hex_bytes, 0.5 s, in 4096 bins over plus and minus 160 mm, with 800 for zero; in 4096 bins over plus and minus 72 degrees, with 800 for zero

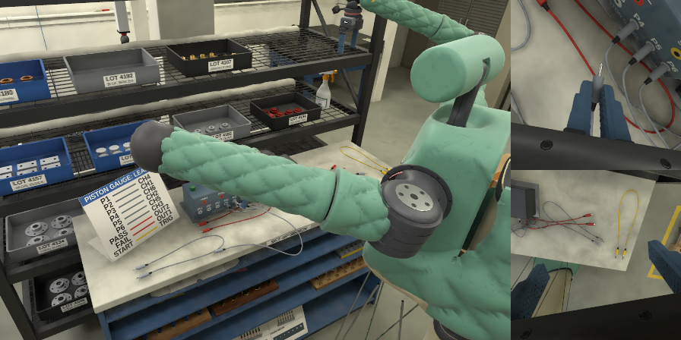R 391 405 1565, 0 100 0, 60 0 80, 110. L -13 863 1091, -32 94 12, 36 0 93, 11. Camera 957, 2 55 84, 100 -3 0

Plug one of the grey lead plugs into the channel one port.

7F8811804800800801000694CFD8336DF7F7B25FEE
